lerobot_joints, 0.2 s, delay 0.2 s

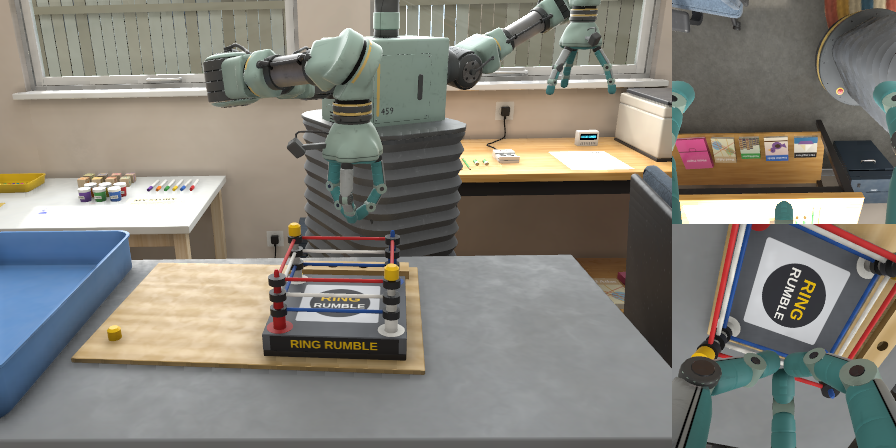R joints 96 53 -87 80 -129 122 28, 547 -363 212, 0 0 -100, -74 68 0, 3, tips 0 -12 143, 8 4 142, -7 4 142. L joints -6 114 33 125 -96 118 -85, 299 394 328, 0 0 -100, 0 -100 0, 142, tips 0 82 147, 71 -41 147, -71 -41 147. Torso joints 342. Base. Camera 1346 -809 528, -83 43 -34, 47 88 -2
{"right_j1.pos": 96.4, "right_j2.pos": 52.5, "right_j3.pos": -86.5, "right_j4.pos": 79.6, "right_j5.pos": -128.7, "right_j6.pos": 121.6, "right_j7.pos": 28.1, "right_grip.pos": 2, "right_thumb_x.pos": 0.0, "right_thumb_y.pos": -12.2, "right_thumb_z.pos": 143.2, "right_index_x.pos": 7.6, "right_index_y.pos": 4.3, "right_index_z.pos": 142.0, "right_middle_x.pos": -7.1, "right_middle_y.pos": 3.6, "right_middle_z.pos": 142.1, "left_j1.pos": -6.3, "left_j2.pos": 114.2, "left_j3.pos": 33.0, "left_j4.pos": 124.8, "left_j5.pos": -96.3, "left_j6.pos": 118.5, "left_j7.pos": -85.2, "left_grip.pos": 100, "left_thumb_x.pos": 0.0, "left_thumb_y.pos": 82.0, "left_thumb_z.pos": 146.6, "left_index_x.pos": 71.1, "left_index_y.pos": -41.1, "left_index_z.pos": 146.5, "left_middle_x.pos": -71.1, "left_middle_y.pos": -41.0, "left_middle_z.pos": 146.5, "t1.pos": 341.8, "forward.pos": 0.0, "left.pos": 0.0, "turn_left.pos": 0.0}

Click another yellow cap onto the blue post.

{"right_j1.pos": 92.5, "right_j2.pos": 69.0, "right_j3.pos": -81.4, "right_j4.pos": 107.8, "right_j5.pos": -127.6, "right_j6.pos": 122.9, "right_j7.pos": 46.7, "right_grip.pos": 13, "right_thumb_x.pos": 0.0, "right_thumb_y.pos": -17.2, "right_thumb_z.pos": 147.2, "right_index_x.pos": 14.6, "right_index_y.pos": 8.3, "right_index_z.pos": 147.0, "right_middle_x.pos": -15.1, "right_middle_y.pos": 8.6, "right_middle_z.pos": 147.1, "left_j1.pos": -6.4, "left_j2.pos": 114.2, "left_j3.pos": 33.0, "left_j4.pos": 124.8, "left_j5.pos": -96.3, "left_j6.pos": 118.3, "left_j7.pos": -85.1, "left_grip.pos": 100, "left_thumb_x.pos": 0.0, "left_thumb_y.pos": 82.0, "left_thumb_z.pos": 146.6, "left_index_x.pos": 71.1, "left_index_y.pos": -41.1, "left_index_z.pos": 146.5, "left_middle_x.pos": -71.1, "left_middle_y.pos": -41.0, "left_middle_z.pos": 146.5, "t1.pos": 341.9, "forward.pos": 0.0, "left.pos": 0.0, "turn_left.pos": 0.0}
